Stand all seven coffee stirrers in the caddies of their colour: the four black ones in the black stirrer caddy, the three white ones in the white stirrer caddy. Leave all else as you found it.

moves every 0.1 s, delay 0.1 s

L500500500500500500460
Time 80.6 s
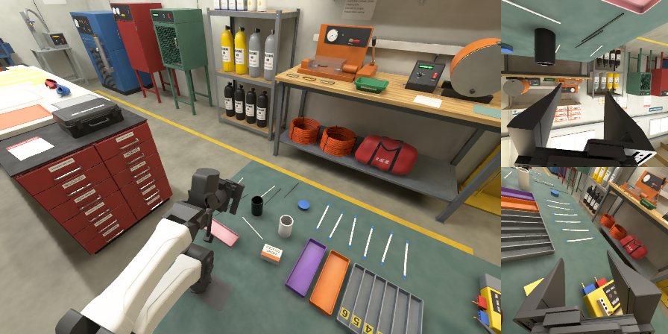C540 R637636284479528594570437534075 L477632369526543587407487534075

L500501503498500501460
L501502508494500502463
L501503515489501504500
L500503521485501505500
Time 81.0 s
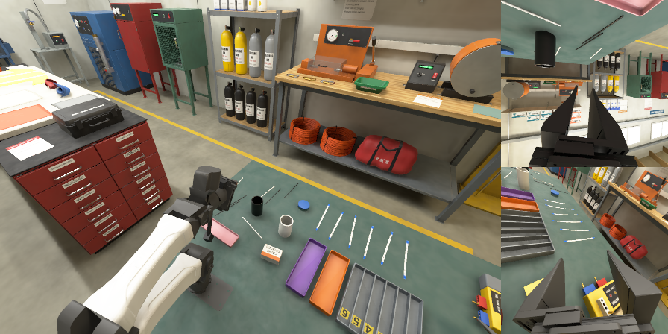C540 R637636284479528594570437534075 L477633371525549584407487535024

L500505526483502506500
L501508529481502506500
L502512531480502506500
L502515532478502506500
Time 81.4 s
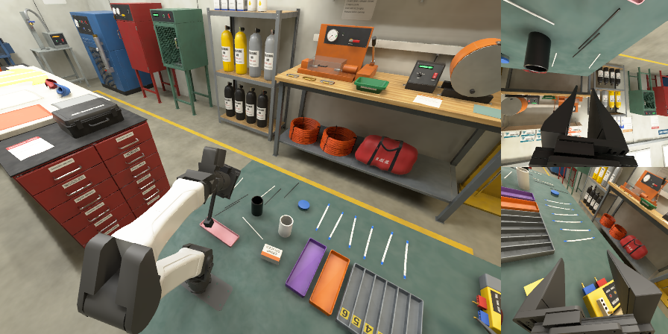C540 R637636284479528594570437534075 L477635381522566571409488539024

L500515533479502506500
L499516534479502506500
L497520535479503505500
L496523536478503505500
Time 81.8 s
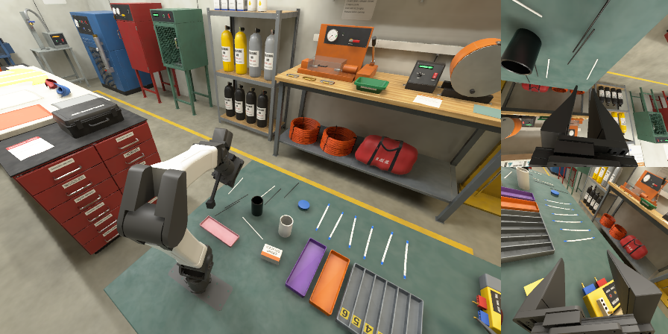C540 R637636284479528594570437534075 L477640393519583553411492544024

L495523534480503505500
L495520529484502504500
L497514519488502502500
L498508510493501501500
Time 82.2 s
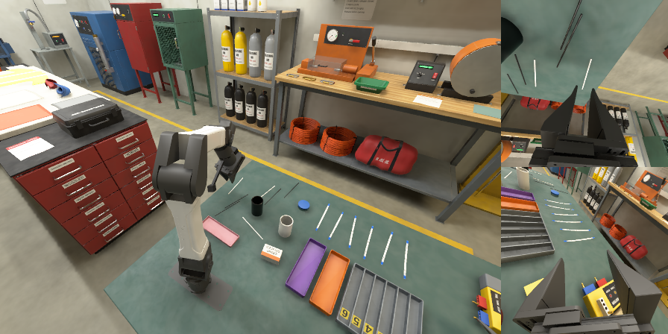C540 R637636284479528594570437534075 L476647404516592536412497547024

hold
hold
L499503500
L500511502
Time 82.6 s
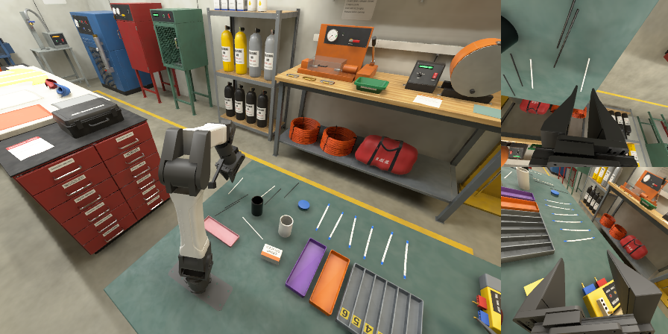C540 R637636284479528594570437534075 L476647405516593534412498548024

L501521503
L501530504500499500500
L501535503
L500532503
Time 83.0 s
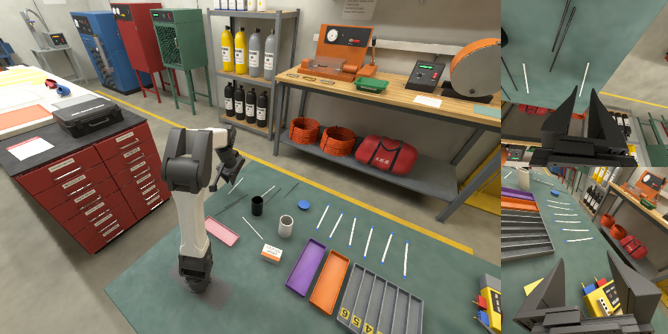C540 R637636284479528594570437534075 L476656406516593534412498547024

L500526502
L501520501
L501515500
L501512500
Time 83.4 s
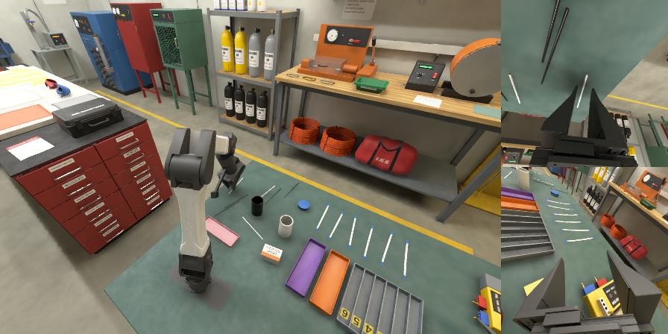C540 R637636284479528594570437534075 L477663407516593534412498547024

L500510499
L500508499499500500489
L501509499
L501509498499500500500
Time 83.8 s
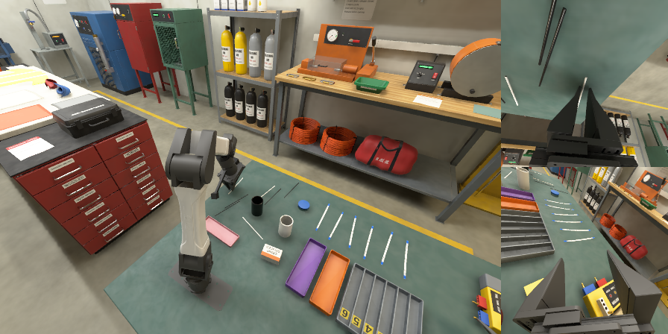C540 R637636284479528594570437534075 L476663407515593534412497547013

hold
L502509498499500500486
hold
hold
hold
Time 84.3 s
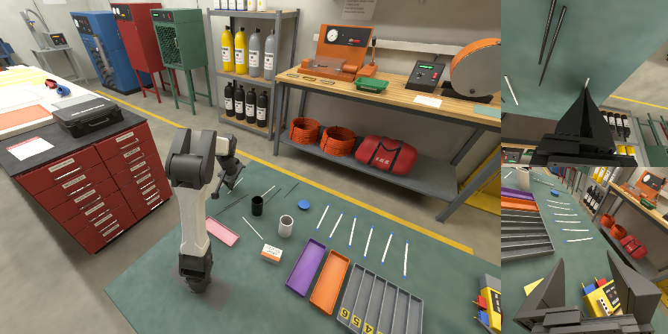C540 R637636284479528594570437534075 L477663407516592535412497547001

L504499497499504503500
L508489495500508506500
L512481492502513510500
L514474491504516512500
L515471492506517513500
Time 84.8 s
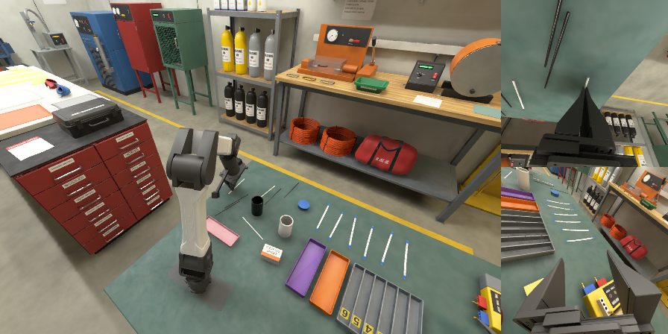C540 R637636284479528594570437534075 L479660405512594533417491556001

L515471492506518513500
L515475490505518514500
L515479488505519514500
L515480487504519514500
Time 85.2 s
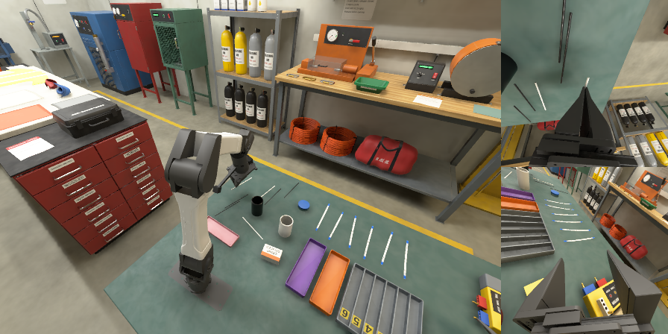C540 R637636284479528594570437534075 L484652402504593537434475570001

L515481488504518514500
L514483487504518515500
L514484488504518515500
L514485489505519515500
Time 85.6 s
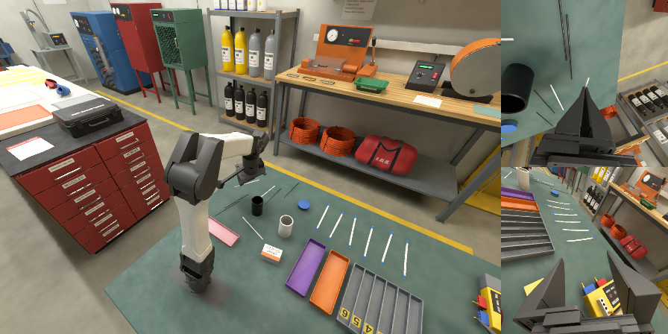C540 R637636284479528594570437534075 L490646397497591541456462581001

L514486488504519515500
L515487487504518515500
L515488487504518515500
L515488487504518515500
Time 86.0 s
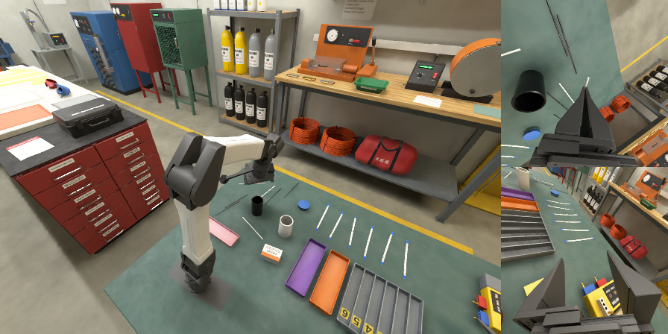C540 R637636284479528594570437534075 L495641394491588547481452586001

L514486487504518515500
L514485487504518515500
L514485487504518515500
L514485487504519515500
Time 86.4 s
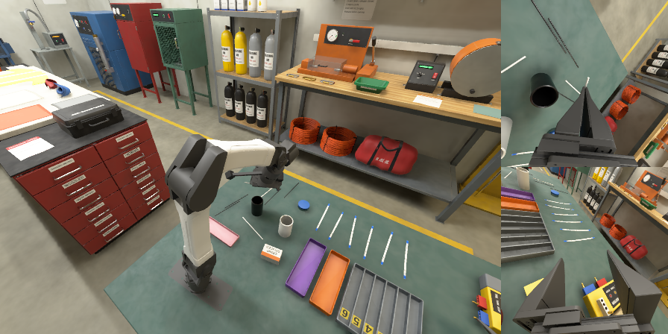C540 R637636284479528594570437534075 L500637389487584553509447585001

L514485487504519515500
L514485487504518515500
L514485486504518515500
L514485486504518515500
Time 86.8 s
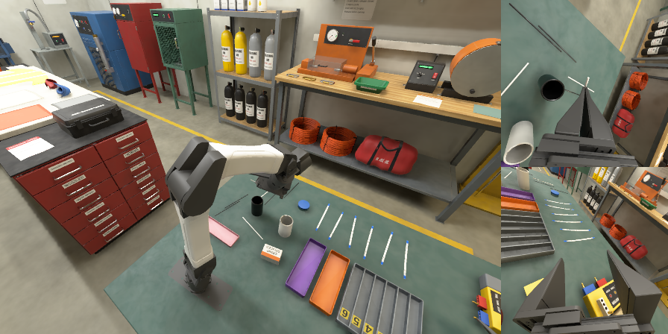C540 R637636284479528594570437534075 L506632385485579560536448577001

L515486486504518515500
L515486487505518515500
L514487486505518515500
L515486485505518515500
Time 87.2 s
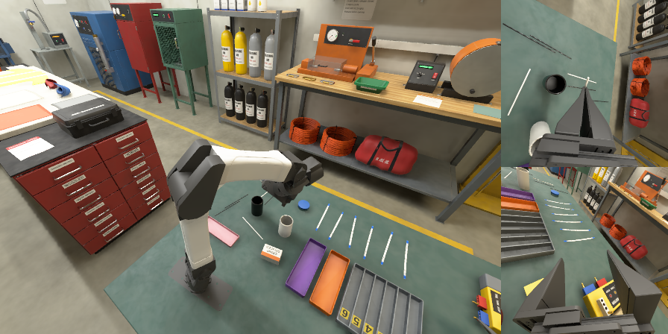C540 R637636284479528594570437534075 L511627380485573567560453565001

L516486485504518515500
L516486485504519515500
L515487485505518515500
L515488485505518515500
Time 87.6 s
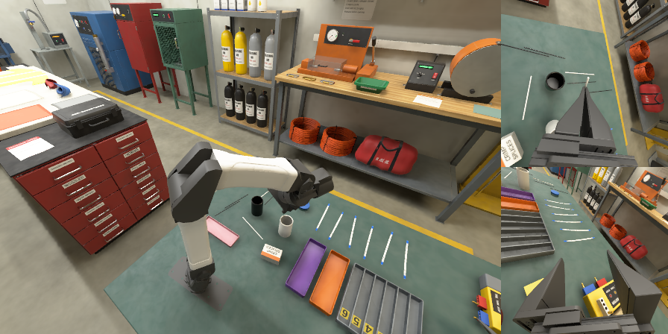C540 R637636284479528594570437534075 L517623375488567573580462547001

L516489484505518515500
L517489483505518515500
L518490482505518515500
L518492482505518515500
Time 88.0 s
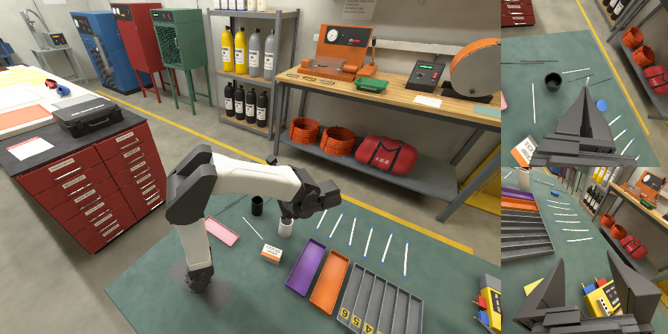C540 R637636284479528594570437534075 L523619370493561579593476527001

L517495482505517515500
L514497484504515514500
L511498487503512511500
L506499492502508507500
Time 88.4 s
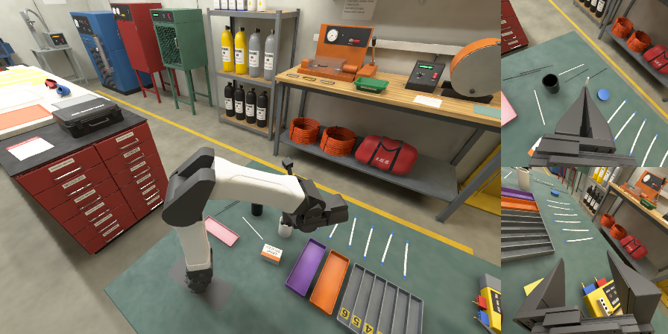C540 R637636284479528594570437534075 L528618364499557582599491508001

hold
hold
hold
L499502495501501498500
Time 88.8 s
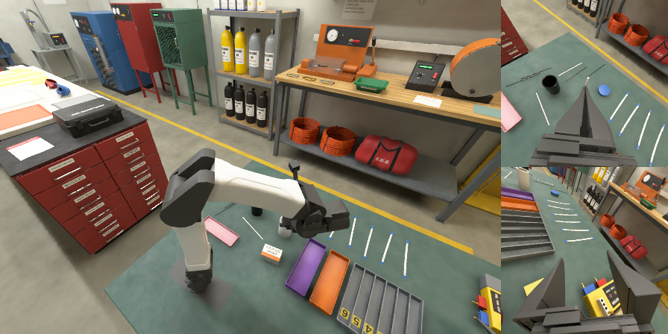C540 R637636284479528594570437534075 L529618363500556583600496503001

L499506492501501497500
L498514490
L498521491
L499529492
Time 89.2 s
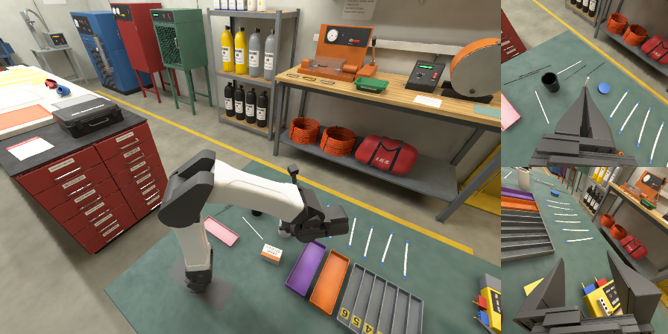C540 R637636284479528594570437534075 L529621360502556583600493502001

L500534493
L501534493
L501531494
L501525495
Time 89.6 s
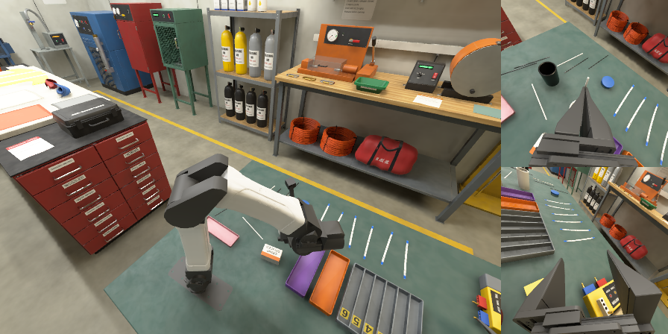C540 R637636284479528594570437534075 L529632358502556583600493502001

L500520495
L500515496
L500511497501500500512
hold
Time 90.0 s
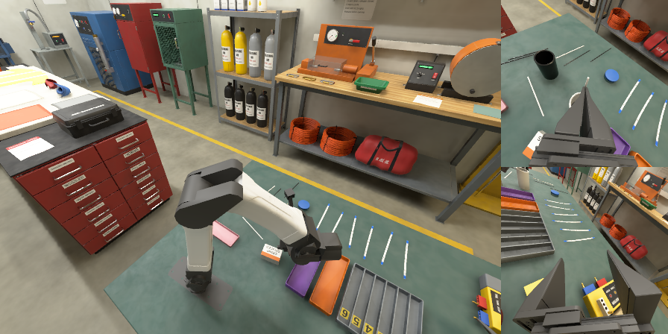C540 R637636284479528594570437534075 L529639356502556583600493502006

L500503499
hold
hold
L500501500
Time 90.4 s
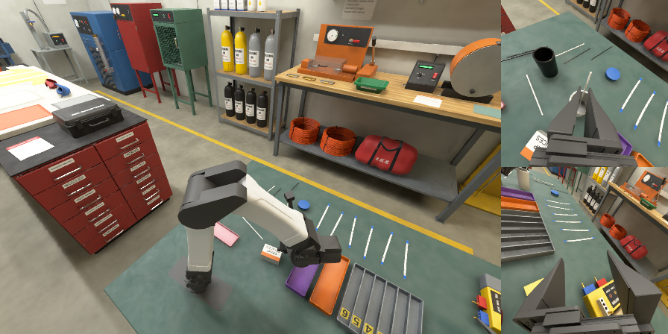C540 R637636284479528594570437534075 L529640356502556583600493502013

hold
hold
hold
hold
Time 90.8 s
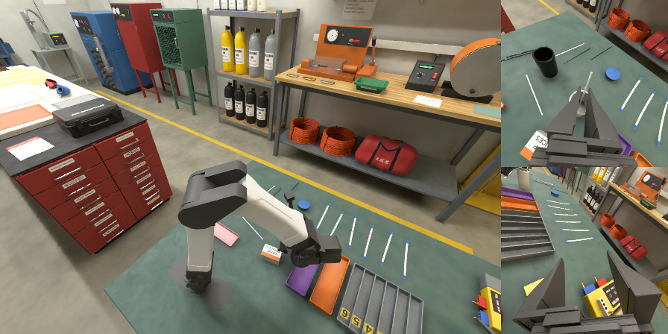C540 R637636284479528594570437534075 L529640356502556583600492502013

hold
hold
hold
L498489495498500498500
L496476490495500494500
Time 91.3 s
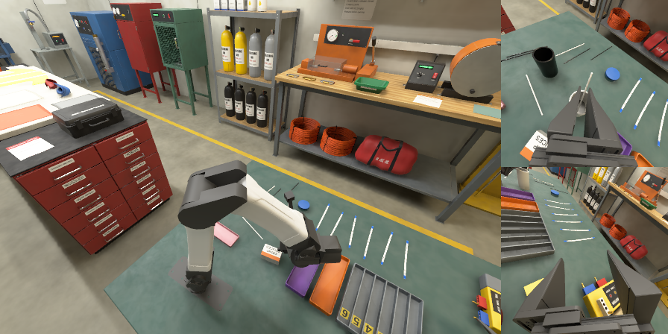C540 R637636284479528594570437534075 L529640356502556583600492502013

L491464485489498490500
L486460484485496488500
L480468485482493489500
L475480488480492491510
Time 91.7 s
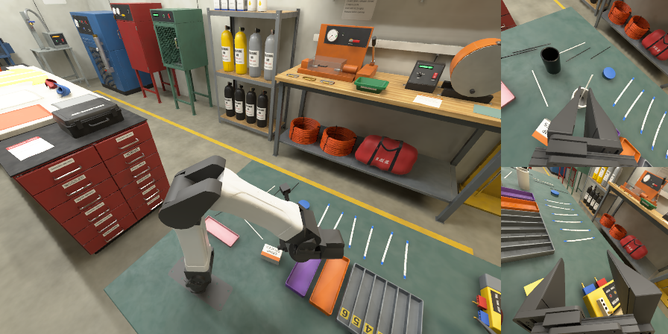C540 R637636284479528594570437534075 L526629351507566575598482507013

L475492491479491493500
L476500495479490494500
L478507499479488495500
L479513501480487495500
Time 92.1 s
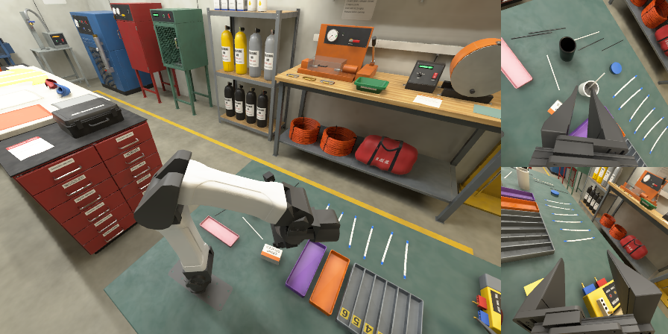C540 R637636284479528594570437534075 L518626349505581558595478522023

L481518502480487495500
L482522503480487495500
L482527504480487495500
L483530504480487496500
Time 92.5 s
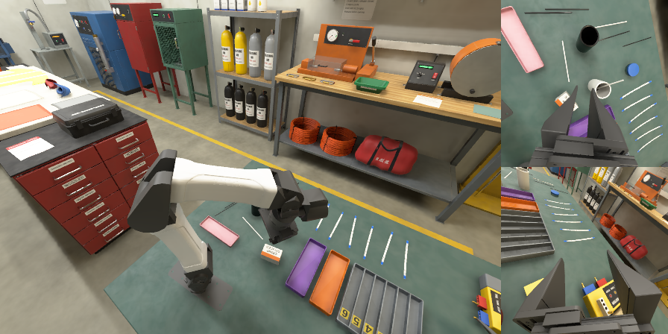C540 R637636284479528594570437534075 L512633350503593538589480541023

L484533505480487495500
L485532505481488495500
L486529505484489496500
L488524503487491497500
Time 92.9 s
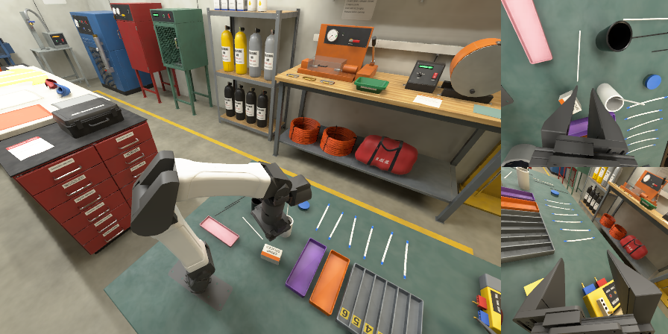C540 R637636284479528594570437534075 L506643352505599516581487558023

L492515501
L495508500496497499500
L498504500498499500500
hold
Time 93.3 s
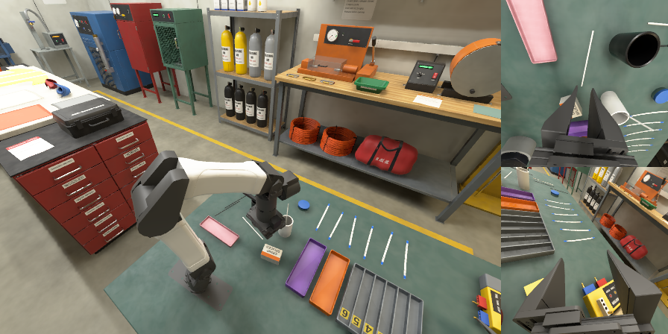C540 R637636284479528594570437534075 L504648352506599508576490564023

L500503500499500500494
L500510501
L501519502
L500528502500499501500
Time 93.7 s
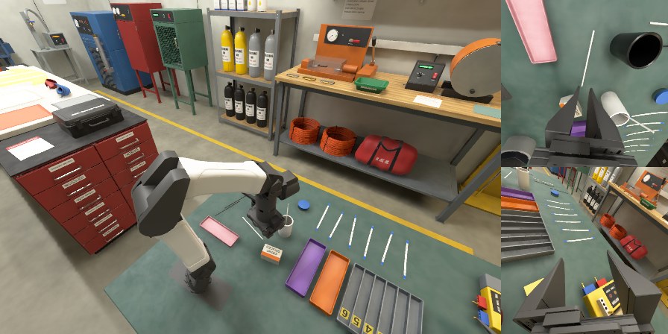C540 R637636284479528594570437534075 L504650352507600507576490564017

L500531502
L500529502
L501524502
L501519501
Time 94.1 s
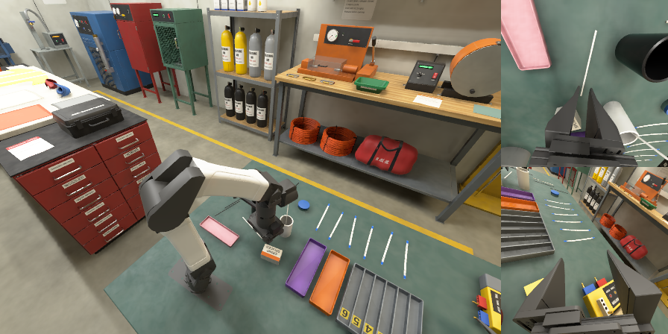C540 R637636284479528594570437534075 L504659353506600507576491564017

L500515501
L499512501
L499509500500500500495
hold
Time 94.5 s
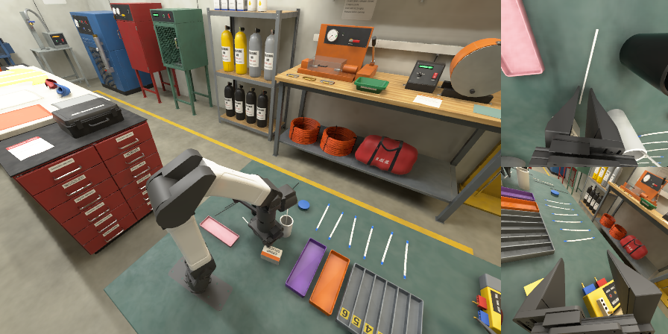C540 R637636284479528594570437534075 L505663353506600508576490565017

L499507500500500500484
hold
hold
hold
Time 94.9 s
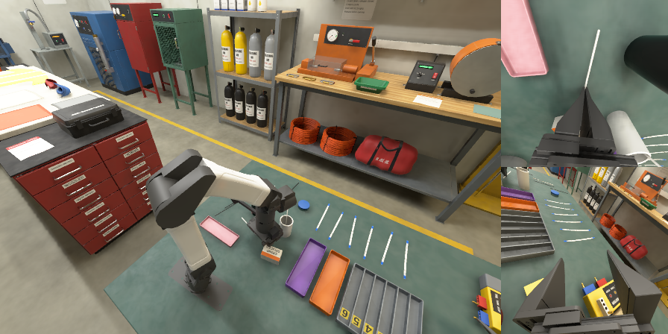C540 R637636284479528594570437534075 L504664353505600506576492565001

L504497505500498495500
L505487507499496491500
L509476507497493486500
L513467506496491482500
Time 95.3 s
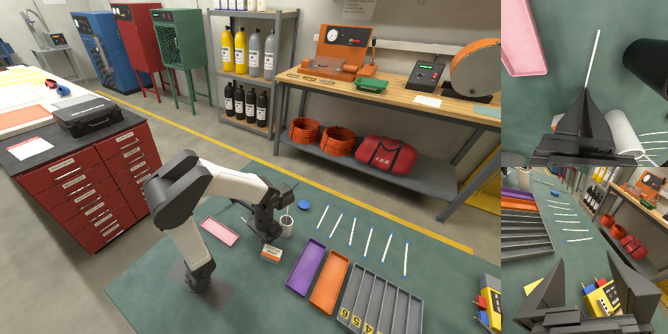C540 R637636284479528594570437534075 L504661354511599505572489568001

L517463503494490479500
L518463499492490479500
L519464495491491480500
L520466492491492480500
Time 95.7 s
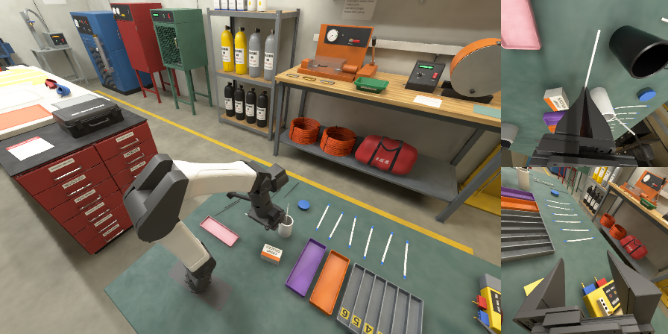C540 R637636284479528594570437534075 L510649354534594499560479577001

L520468491491492480500
L519469490490492479500
L520469490490492479500
L522468491491493479500
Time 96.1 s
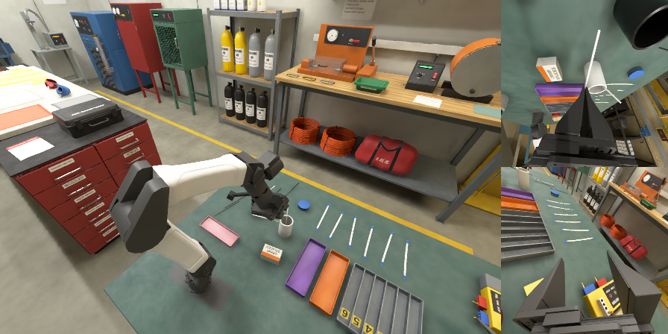C540 R637636284479528594570437534075 L517639351556583493546475585001

L524468492491493479500
L524468494491493479500
L523469496490493478500
L521470497490494479500
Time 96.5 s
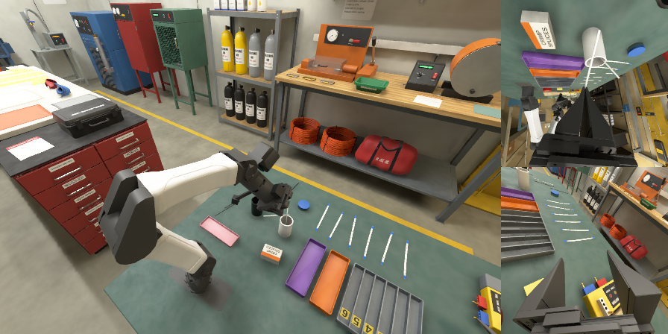C540 R637636284479528594570437534075 L525628348575565491533476591001

L518478497491495482500
L514485497493497486500
L508492498495498491500
hold
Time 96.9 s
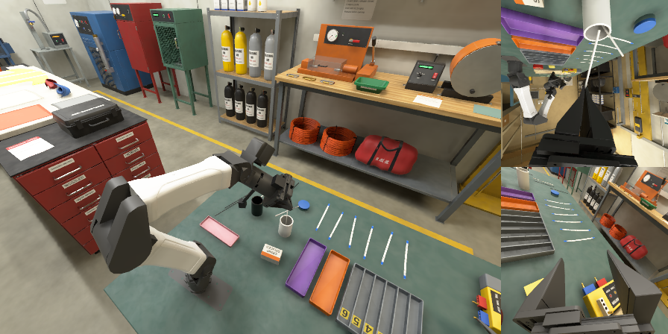C540 R637636284479528594570437534075 L530622347586550489524479595001

hold
hold
L504496500498499495500
L509493500495498490500
L512491500492497486500
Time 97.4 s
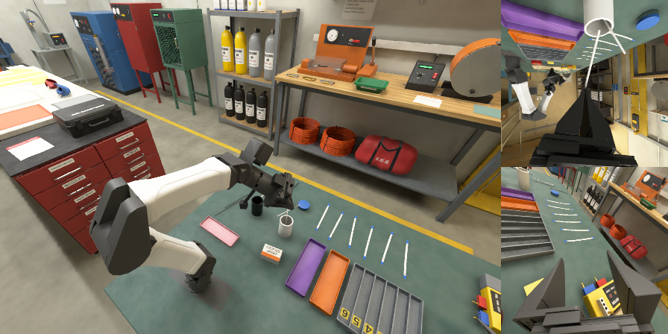C540 R637636284479528594570437534075 L531621348588546489522480595001

L513492500489497484500
L511495500489498484500
L508500500490499486500
L502510500493500490500
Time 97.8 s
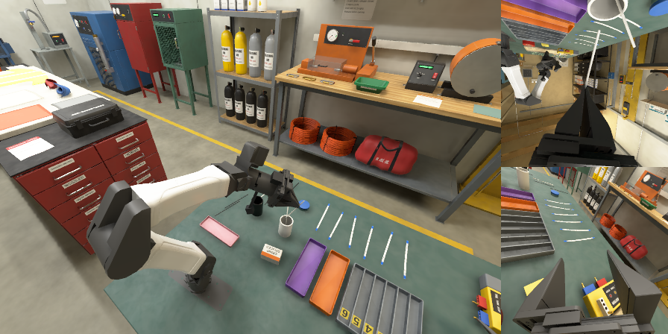C540 R637636284479528594570437534075 L535619348595528488516488598001

L498521501
L495531502
L495535503
L494534504
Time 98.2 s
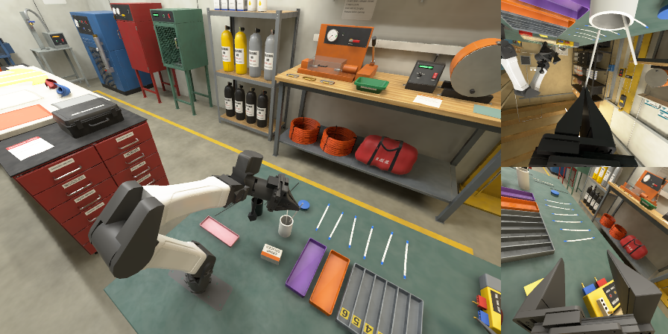C540 R637636284479528594570437534075 L535626348597522487516491598001

L494531505
L494526505
L495522504
L496517503
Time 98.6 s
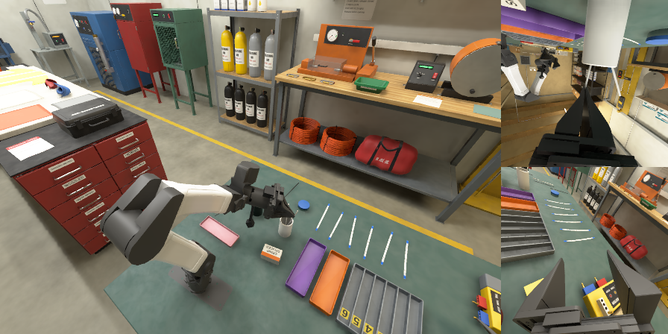C540 R637636284479528594570437534075 L533636350597522487516491598001

L496513501500500501512
L497508501
L499504500
hold
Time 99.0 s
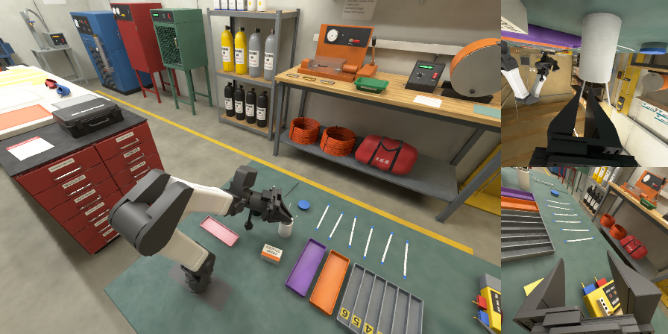C540 R637636284479528594570437534075 L532640351597522487516491598013

hold
L499502500500500500500
hold
hold
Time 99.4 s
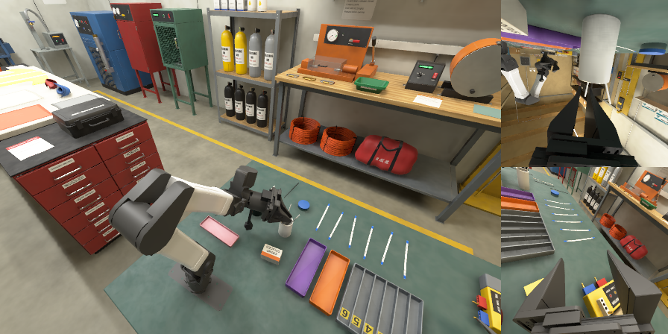C540 R637636284479528594570437534075 L532640351597522487516491598013

hold
hold
L496493497498499500500
L493483494497498501500
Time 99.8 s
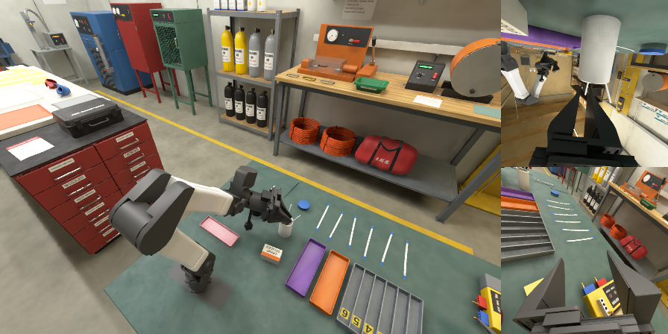C540 R637636284479528594570437534075 L532640351597522487515491598013

L490472491495496503500
L488466492493493505500
L487466497492490507500
L487472501491488510510
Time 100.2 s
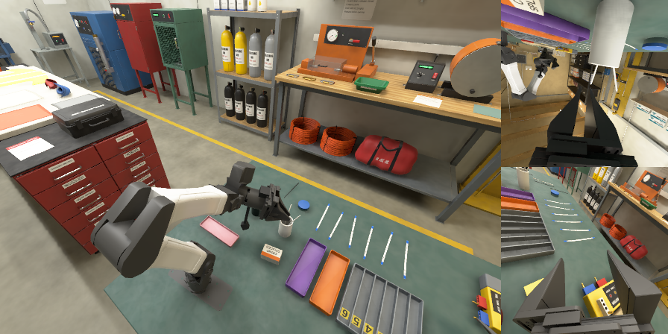C540 R637636284479528594570437534075 L528631348596526491510499599013

L489480509492486513500
L491486517492486515500
L495492525493486516500
L499497528493487516500
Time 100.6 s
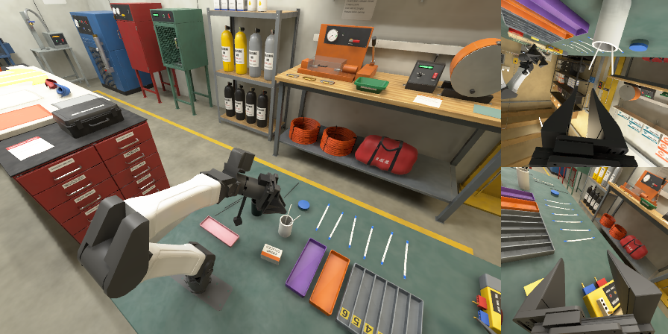C540 R637636284479528594570437534075 L525625352592540502494509599023

L500503532493487517500
L501506534493487518500
L502507536493488518500
L503508537493488518500
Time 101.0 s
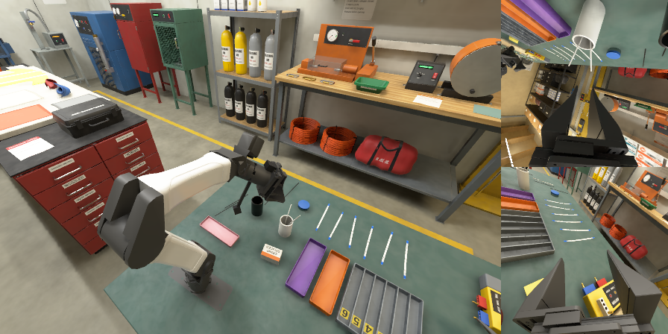C540 R637636284479528594570437534075 L525625363581558512476513596023

L503511539493488518500
L502514540493487518500
L501517541493487518500
L501519541493488518500
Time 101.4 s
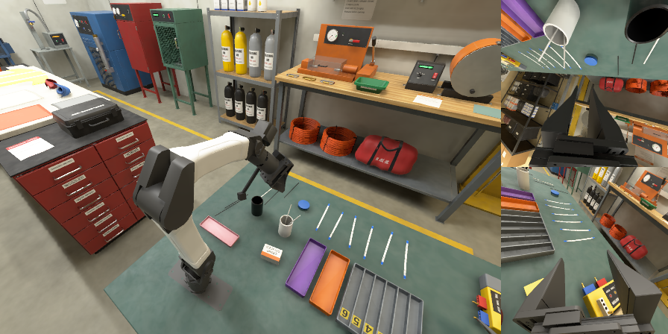C540 R637636284479528594570437534075 L526629377565574518459514590023

L500520541493488518500
L499521541493488518500
L497523542493487518500
L496525543494486518500
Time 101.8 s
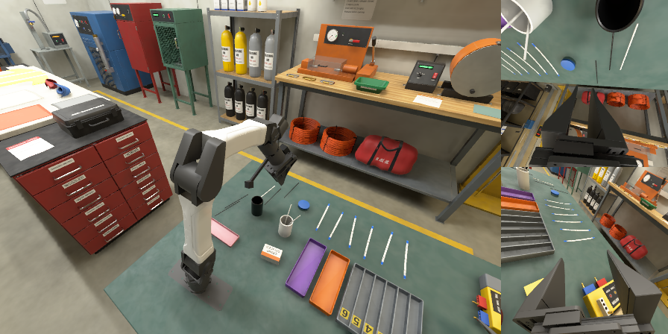C540 R637636284479528594570437534075 L526635391545587520444510583023

L495525543494486518500
L495525540495486517500
L495523535496488515500
L495520526497491512500
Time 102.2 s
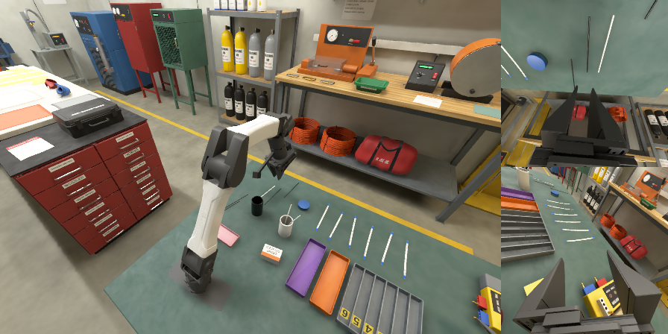C540 R637636284479528594570437534075 L525643406524595520431502572023

L496513516497494507500
L497507507498497504500
hold
hold
